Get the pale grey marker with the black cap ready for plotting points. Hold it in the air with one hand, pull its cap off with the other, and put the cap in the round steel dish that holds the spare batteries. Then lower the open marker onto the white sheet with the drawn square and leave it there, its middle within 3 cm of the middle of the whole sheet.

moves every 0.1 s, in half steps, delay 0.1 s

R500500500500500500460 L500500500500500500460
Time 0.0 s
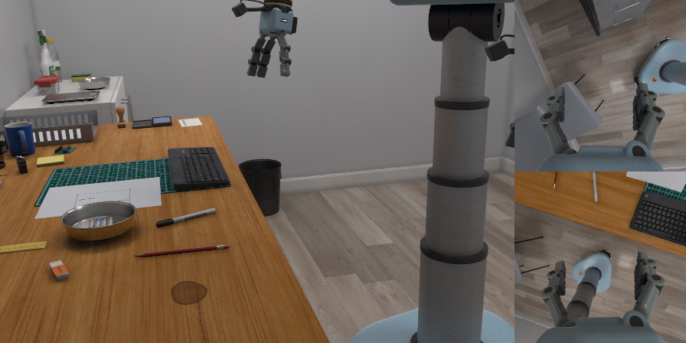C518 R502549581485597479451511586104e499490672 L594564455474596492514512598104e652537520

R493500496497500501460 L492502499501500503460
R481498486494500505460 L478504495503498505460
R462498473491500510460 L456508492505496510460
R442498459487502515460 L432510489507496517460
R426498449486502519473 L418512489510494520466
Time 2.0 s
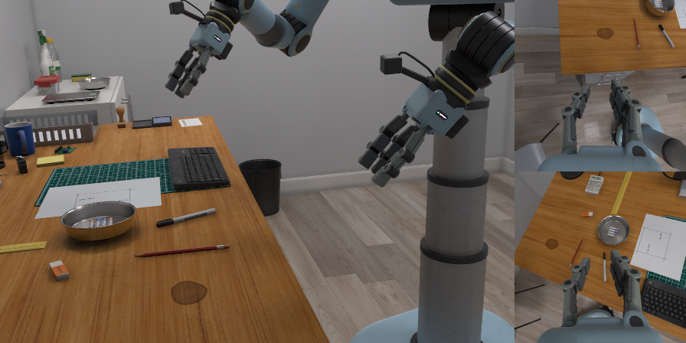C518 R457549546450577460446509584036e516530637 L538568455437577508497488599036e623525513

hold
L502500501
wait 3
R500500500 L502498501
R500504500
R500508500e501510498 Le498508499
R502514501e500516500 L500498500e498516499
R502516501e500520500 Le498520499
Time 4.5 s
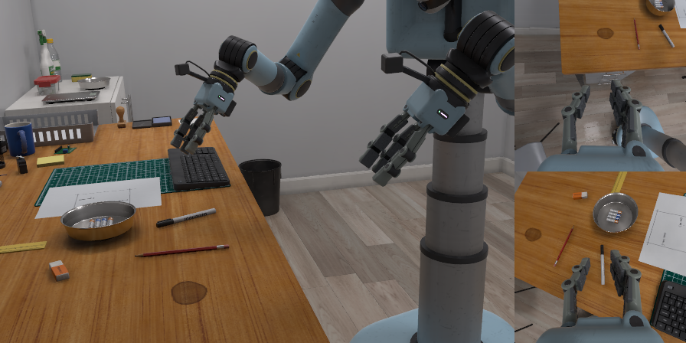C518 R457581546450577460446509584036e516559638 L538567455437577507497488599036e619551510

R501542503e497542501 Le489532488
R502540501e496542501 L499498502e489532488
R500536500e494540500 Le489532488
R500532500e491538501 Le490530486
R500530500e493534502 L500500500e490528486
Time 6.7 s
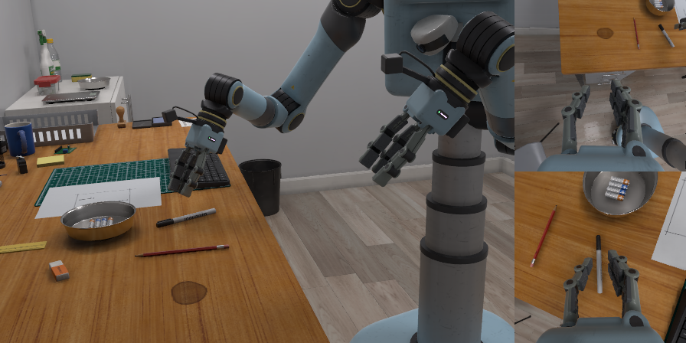C518 R452603543461586467447508584028e511579630 L538567455437577508497488599036e613567504

R476520478520498471500
R476518478520498471500
R476518478519498473500
R476518478519498474500
R481518481515498478500
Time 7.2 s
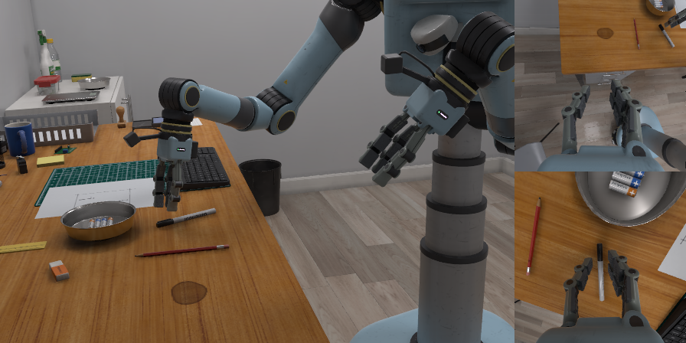C518 R445609537487598483447508584028e504574607 L538567455437577508497488599036e613567504

R488520486512498483500
R494526492507498492500
R497528497505500497500
R497522501
R500514500
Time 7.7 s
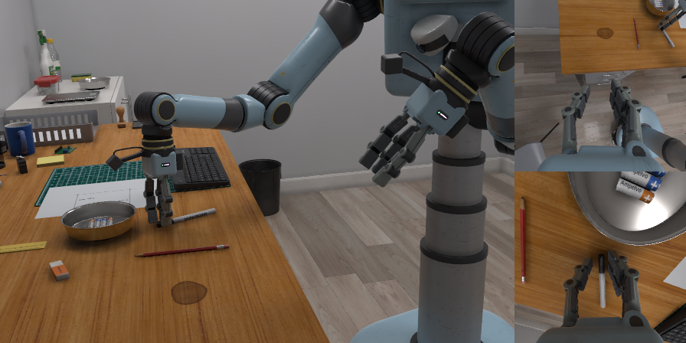C518 R443615534499600491447507584028e501567594 L538568455437577508497488599036e613567504

hold
R502506501
hold
hold
R502506501498500499472
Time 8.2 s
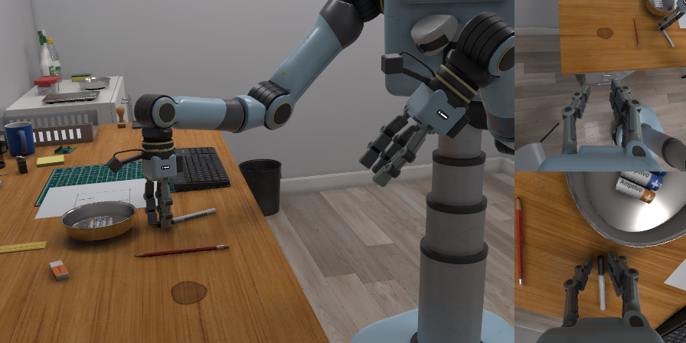C518 R443616534498600491447506584028e501568593 L538567455437577508497488599036e613567504

hold
hold
hold
L500500500
hold
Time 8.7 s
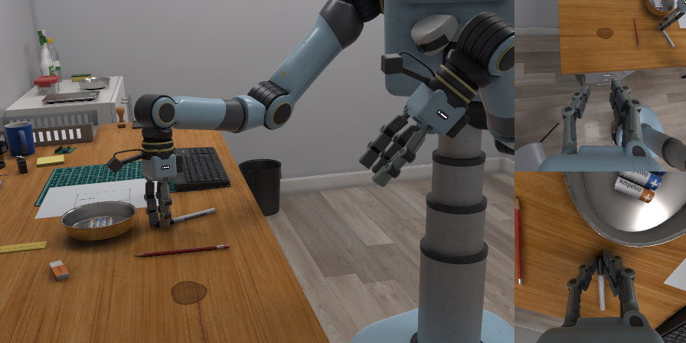C518 R443616534498600491447506584012e501568594 L538567455437577508497488599036e613567504

hold
hold
R503494499 L496500499502500501500
R503482497 L490500499
R502462494 L482502496504502501500
R504450487497502501500 L476502497506502502500
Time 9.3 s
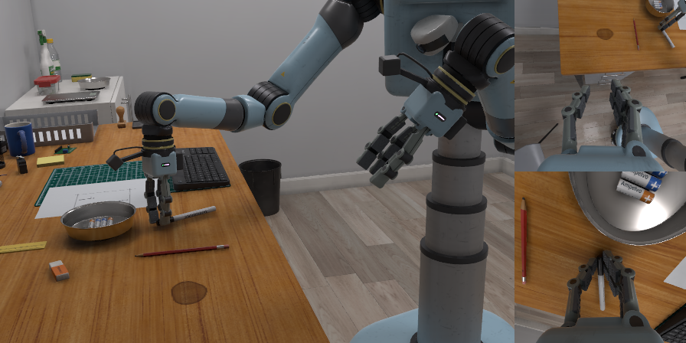C518 R443614533498600490447507584011e501568594 L537568455437577509497487599036e613566504

R510454463492504504500 L474504496506502500500
R518466436488506505500 L472504495506500500500
R525474416483508507500 L470504495508500502500
R530476405481510509500 L471504497508500502500
R536474400479512508500 L471504497506502500500
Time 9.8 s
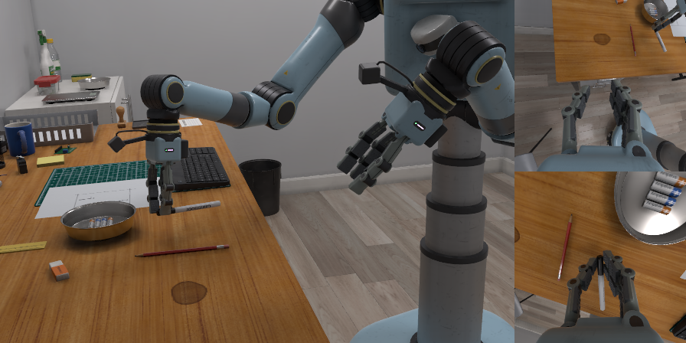C518 R447604519493598481451513586011e503566587 L529569454436576515499480598036e610562501

R538472401479512506500 L471504499506502500500
R539468403479510506500 L473504500508500502500
R540464406477510505500 L474504502508500502500
R544460409477510505500 L474504502506500500500
R543456411477510505500 L474506502506500500500
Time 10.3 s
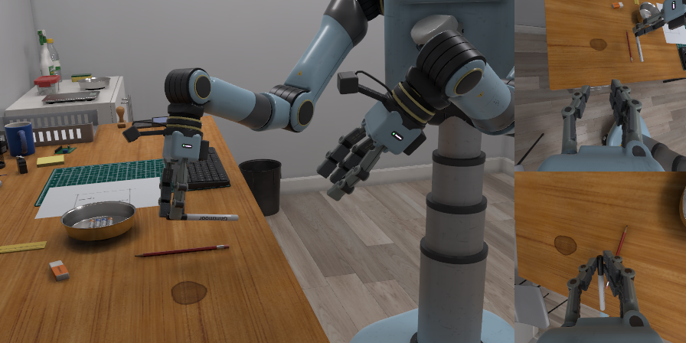C518 R457596492485592464459527587011e512566574 L521571454436574521500473596036e606556499

R544452413476508503500 L474506502506500500500
R547450416476508503500 L476506503506500500500
R549444419476508503500 L475502505506498500500
R552444422477508501500 L477504505508498501500
R550444428477508501500 L479504506506500500500
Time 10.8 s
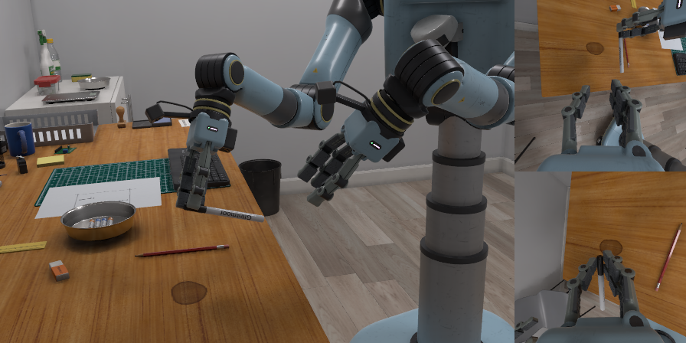C518 R470581467478581446465545582011e524563560 L514573454437573526500466594036e602548497

R548446435479506502500 L483506507506500500500
R538456453484504499500 L487502507
R526470471488502498500 L492502504502500501500
R513486485
hold
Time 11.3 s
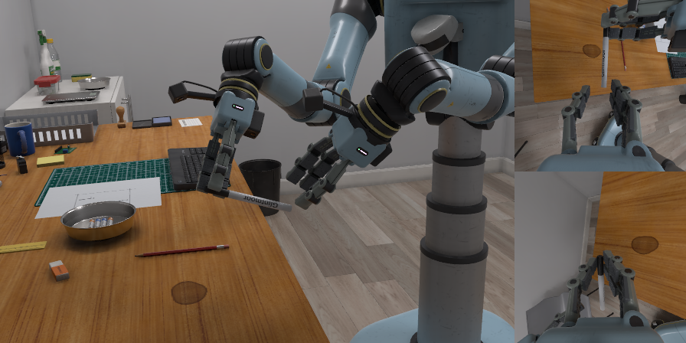C518 R479572456476574437468556577011e530560555 L510574456437572529500463593036e601545496

R499498502 L500498500
R499498502
hold
hold
L496504505
L491510510500498500500
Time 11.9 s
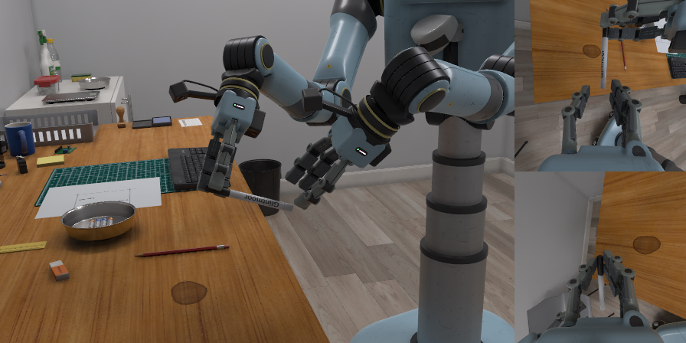C518 R479572456476573437468556577011e530560555 L510574455437572529500463593036e601545496

L484518516
L479524519
L478526518
L481522515
L485516508
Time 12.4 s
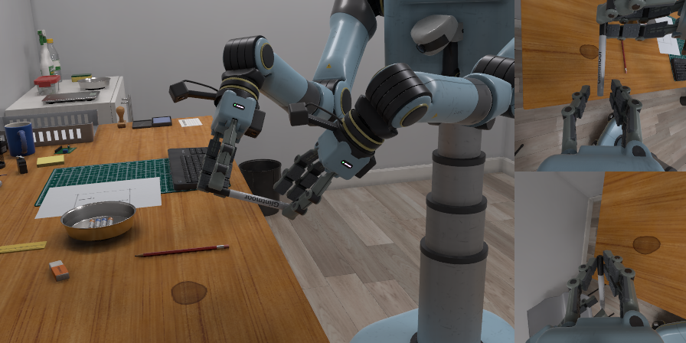C518 R479572456476574437468556577011e530560555 L505580460436572528499463593036e599546498

L491510503
L497504503
hold
hold
L500498500499500502464
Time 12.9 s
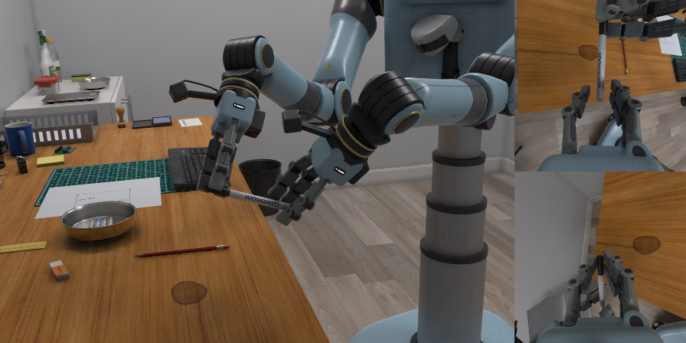C518 R479572456476573437468556577011e530560555 L504582460436572528499463593036e598545499

hold
hold
hold
hold
hold
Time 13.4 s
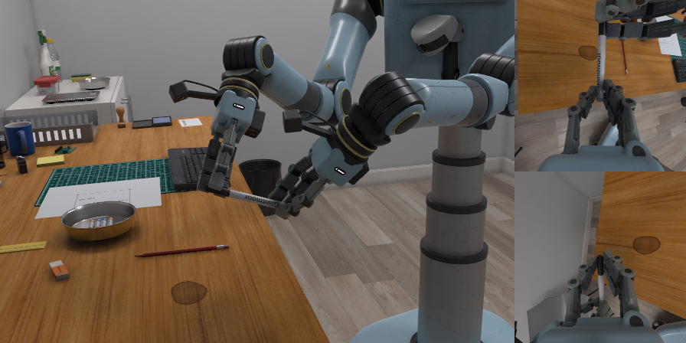C518 R479572456476573437468556577011e530560555 L503582460436571528499463593010e598545499

hold
hold
R494496500 L500500500503498499500
R485492500
R470486497
R457480497
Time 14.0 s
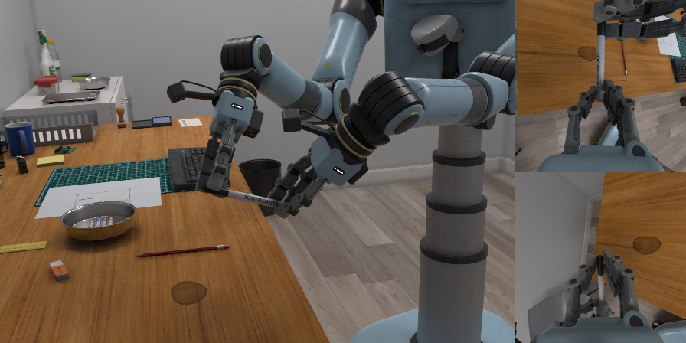C518 R478572456477574437468556577011e529559555 L503581461436571529500462593010e598544499

R458480495
R459482496 L502500501
R470484497
R479488500
R490494499
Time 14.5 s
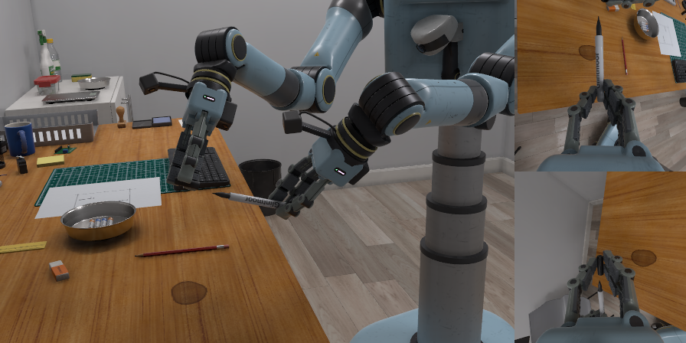C518 R467568454476574437468556577011e521552554 L504582460436571528499462593009e598545499

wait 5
R502498501
hold
hold
hold
R492506512501500503500 L500498500
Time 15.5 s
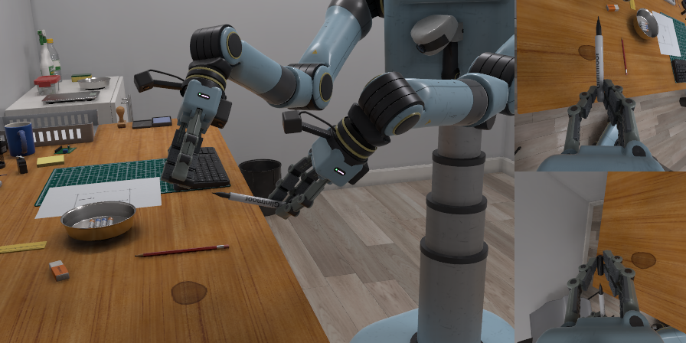C518 R466567454476574437468556577011e520551553 L503582460436571529499462593009e598545499

R479514527505502504500 L498498499500498500500
R462526547508502507500 L497496497501496503500
R448534563512502510500 L497494497501496503500
R442542576513502511500 L497494497502496501500
R441540582515502511500 L495494496504496501500
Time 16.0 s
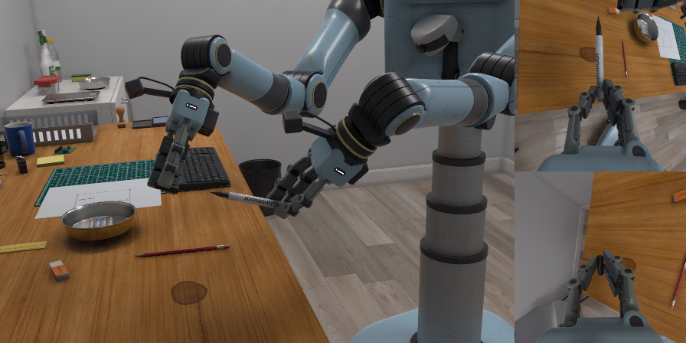C518 R457573465471576442466548581011e517555558 L503581460435570528497461592009e598545499

R441540586517502514500 L495496496503496503500
R445538587519502514500 L497496497501496503500
R448536591519502512500 L497494497501494503500
R450532593519500512500 L495494496504494501500
R453530596521500513500 L495496496504496501500
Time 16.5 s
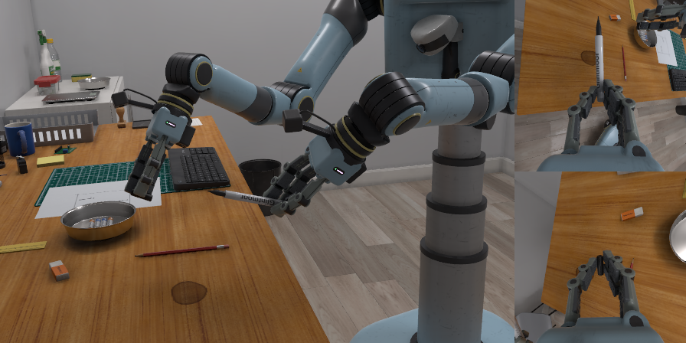C518 R443584488461580455462531587011e512564571 L501580459432569526494459591009e598544498

R454526599521500513500 L495494494501496503500
R458524600523498514500 L497492495501496503500
R460520601523496514500 L497494497503496503500
R464516600523498514500 L497494495504496501500
R469512593523498514500 L497496495504496501500
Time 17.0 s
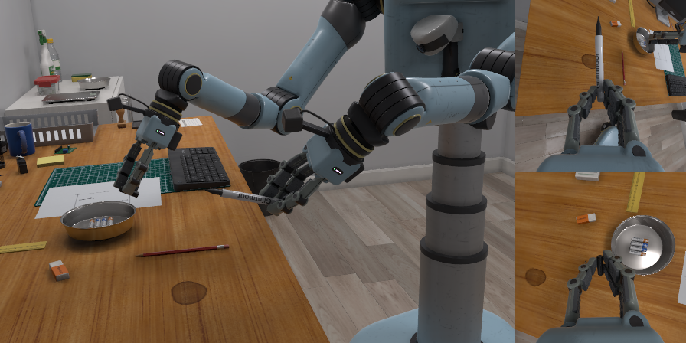C518 R431590515452582470458508590011e506570588 L500579457430567526491456589009e598542497

R478506571520498510500 L499496497502496501500
R487502546513498506500 L499498497
R495500523
R498500508502500501500
hold
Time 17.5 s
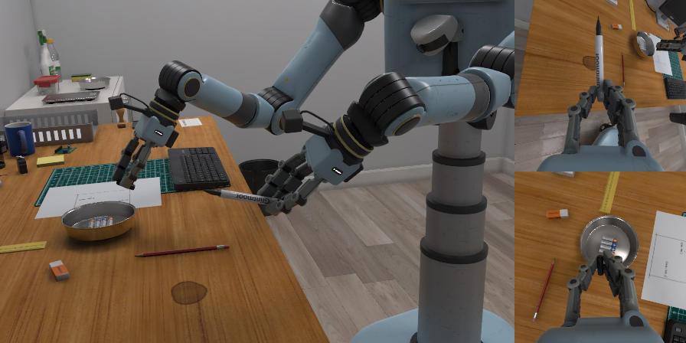C518 R427591529447582479456495590011e504572598 L499578457430566525489455589009e598541497

hold
R495506496501498498500
R488516492500496494500
R477530486500492487500
R472540483499490485500
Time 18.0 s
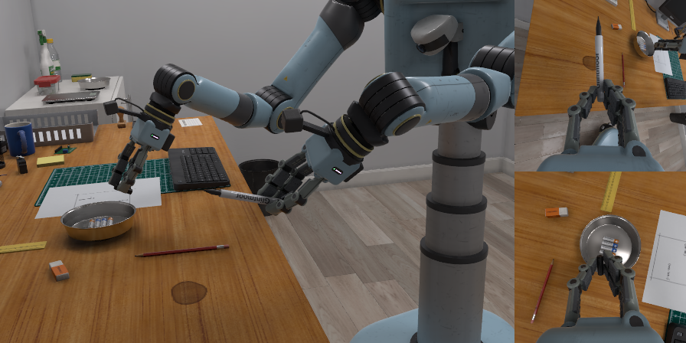C518 R425594527450584478454496589011e503571597 L499578457430566525489455589009e598541497

R475546486498492487500
R484544491499496491500
R493540496499498496500
R498534499
R500528500
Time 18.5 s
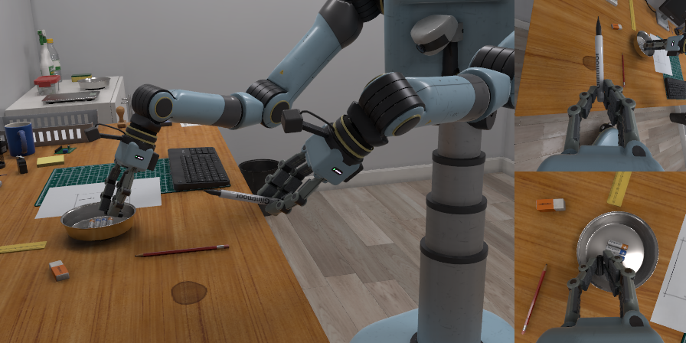C518 R420607525459588476450501586011e500567593 L499579457430566525489455589009e598541497

R500518500
hold
hold
hold
hold
R502498501500500500510
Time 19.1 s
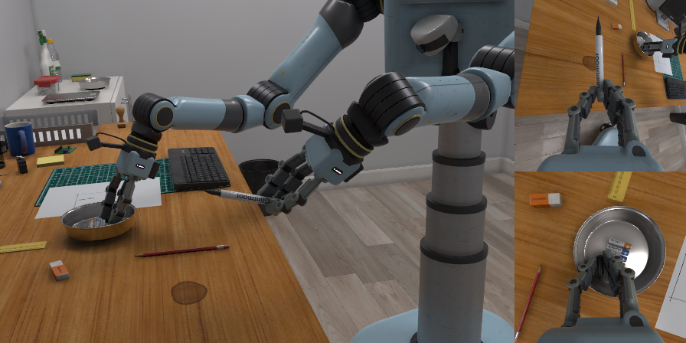C518 R420609525459588475450501586011e501567593 L499578457430566525489455589009e598541497

R501498503500500500508
hold
R500500500
hold
hold
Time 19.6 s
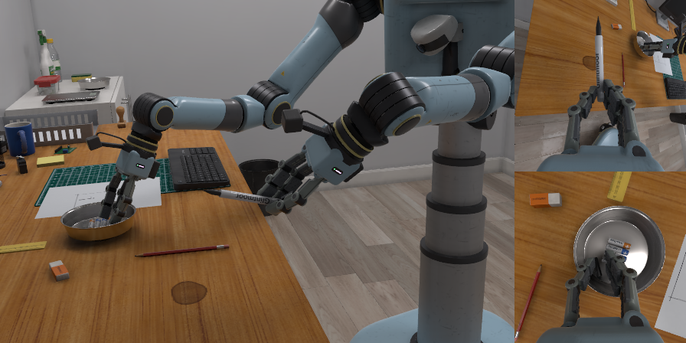C518 R420609525459588475450501586019e501567593 L500578457430566525489455589009e598541497

hold
R500488500
R500474500
R503456499498500499500
R509444492496500499516
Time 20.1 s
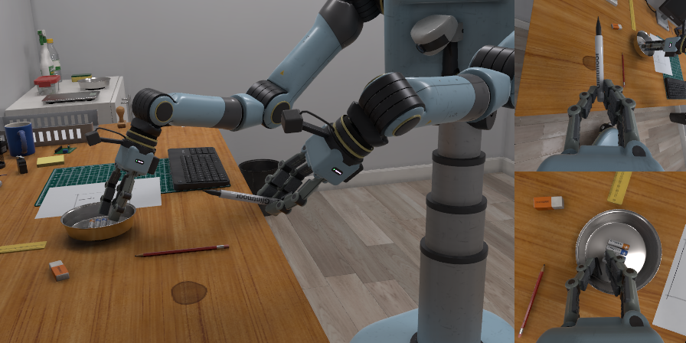C518 R420606525459588475450501586019e500567593 L499579457430566525490455589009e598541497

R520448475494500498500
R535458455493498496500
R550470436490498493500
R558476424486498491500
R565480420484498491500
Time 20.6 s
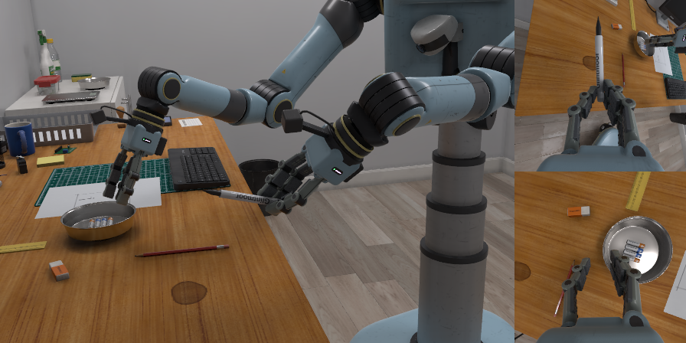C518 R428595514463587469449509586035e501566588 L499579457430566525489455589009e598541497

R568478423484498491500
R568472425484498491500
R570470426484496491500
R571468428485496489500
R572466431485498489500
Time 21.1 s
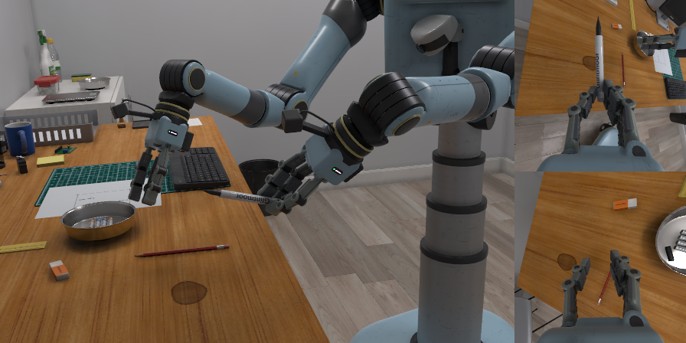C518 R446588493471585456449525582035e509566577 L499579457430566525489455589009e598541497

R572462432485498489500
R575462436487496489500
R576460440487496489500
R576458440485496489500
R575454442485496489500
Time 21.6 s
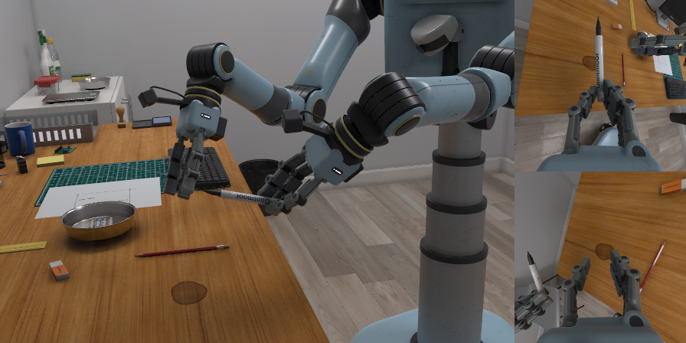C518 R466578475480581444450541577035e518565567 L499579457430566525489455589009e598541497

R576452446485496489500
R574452452487498489500
R570456457488496490500
R555466467490496491500
R536476480494498494500
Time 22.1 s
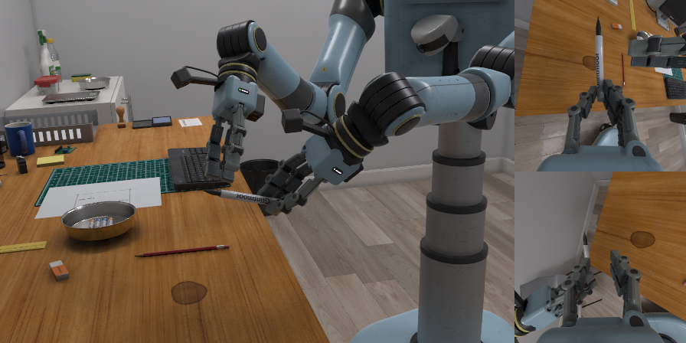C518 R485567462489575435453554570035e527562558 L500578457430566525490455589009e598541497

R515488492
R505494497
hold
hold
R499504496501498498500
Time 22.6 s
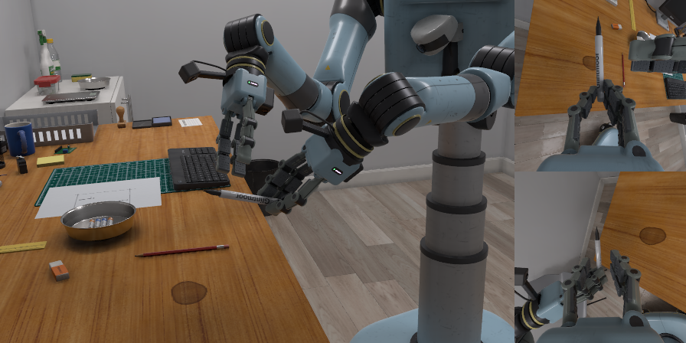C518 R488564460491574433454556569035e530561556 L499579457430566525489455589009e598541497

R498510487501496496500
R495516475501494496500
R495522469501494496500
R497524470
R498522474501498498500
